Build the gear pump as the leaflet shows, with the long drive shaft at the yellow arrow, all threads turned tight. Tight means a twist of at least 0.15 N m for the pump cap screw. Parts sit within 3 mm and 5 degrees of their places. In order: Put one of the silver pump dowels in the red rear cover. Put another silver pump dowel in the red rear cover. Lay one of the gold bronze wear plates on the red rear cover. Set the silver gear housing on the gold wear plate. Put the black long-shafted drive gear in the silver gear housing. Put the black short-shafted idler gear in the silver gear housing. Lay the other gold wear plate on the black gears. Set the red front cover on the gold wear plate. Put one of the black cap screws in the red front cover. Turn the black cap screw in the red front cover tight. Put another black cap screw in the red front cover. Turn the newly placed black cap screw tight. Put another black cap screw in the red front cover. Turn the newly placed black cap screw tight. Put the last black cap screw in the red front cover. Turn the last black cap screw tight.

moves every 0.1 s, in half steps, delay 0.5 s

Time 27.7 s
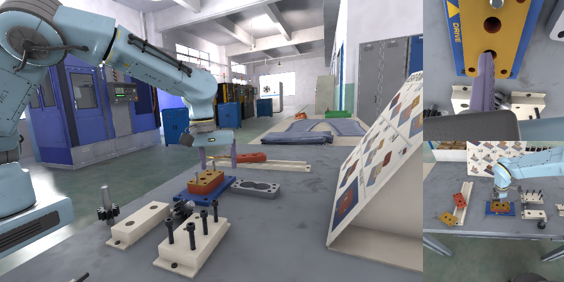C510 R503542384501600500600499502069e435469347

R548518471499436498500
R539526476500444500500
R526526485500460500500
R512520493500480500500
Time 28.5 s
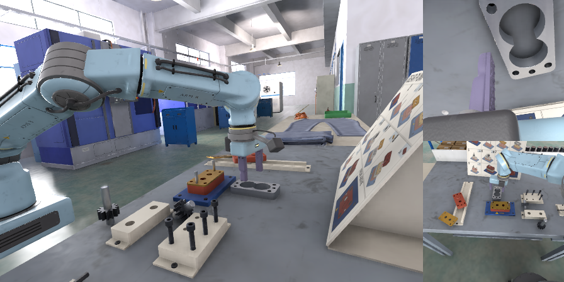C510 R524548371500600501557499582069e446487352

R499504498
R499512498
R500520500
R501524502
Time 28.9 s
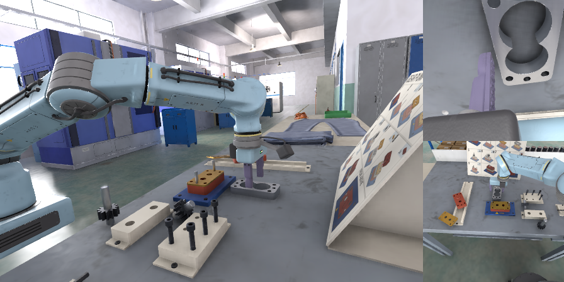C510 R524549371500600501554499584069e446488352

R500520500
R500512500
R501506502499500498500
R502502503
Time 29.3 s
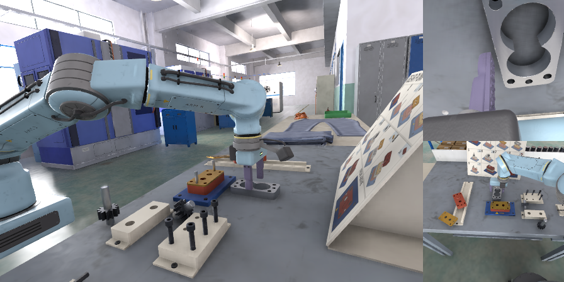C510 R524552371500600501554499584069e446489351

hold
hold
R500500500500500500460
R500500500500500500460
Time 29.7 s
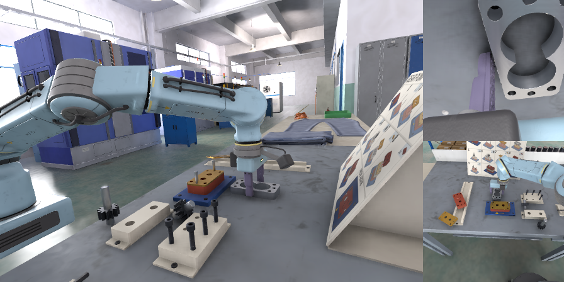C510 R524555371501600500554499584069e447491351

R500500500500500500460
R500500500500500500460
R500500500500500500490
R500500500500500500490
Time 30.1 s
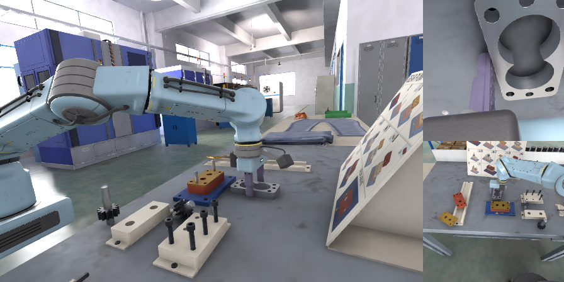C510 R524555371501600500554499584065e447491351

R500500500500500500490
hold
hold
hold
